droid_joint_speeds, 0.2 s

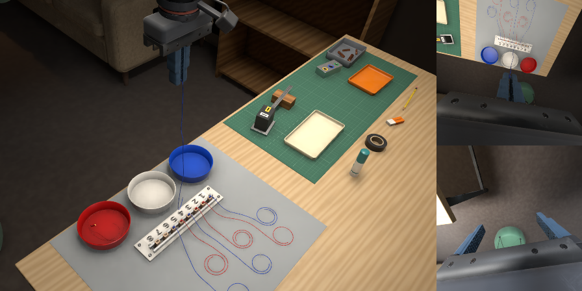R joints 99 39 -87 93 97 -98 54, 831 -180 152, 0 0 -100, 0 -100 0, 110. L joints 119 30 -105 43 107 -108 8, 973 414 403, 0 0 -100, -8 -100 0, 5. Torso joints 466. Camera 1343 -24 819, -37 60 -71, 80 60 9

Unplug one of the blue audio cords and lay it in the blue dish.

[0.00, -0.01, 0.00, -0.01, 0.00, 0.00, 0.00, 0.00, 0.13, 0.32, -0.02, 0.24, -0.05, -0.08, -0.08, 1.00, -0.002]
